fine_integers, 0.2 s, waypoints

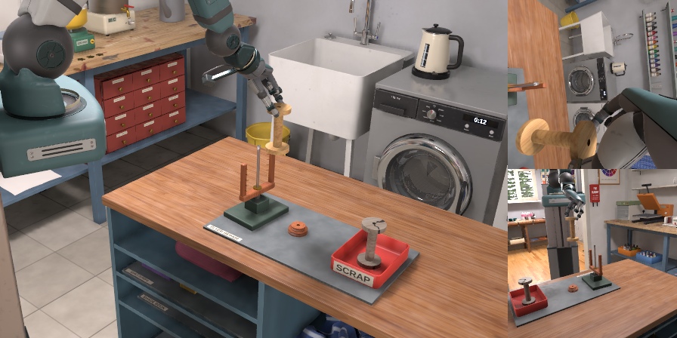R 598 78 361, 40 -39 -83, 69 73 0, 34, tips 15 12 124, 15 78 125, 6 45 63. Camera -129 -1059 867, 45 77 -45, 87 -49 3
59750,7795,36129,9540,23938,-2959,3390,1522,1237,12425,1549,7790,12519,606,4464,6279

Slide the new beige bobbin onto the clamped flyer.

60089,11758,36106,8777,24225,-2614,1886,1615,3176,12134,1728,5830,12124,608,4470,6276
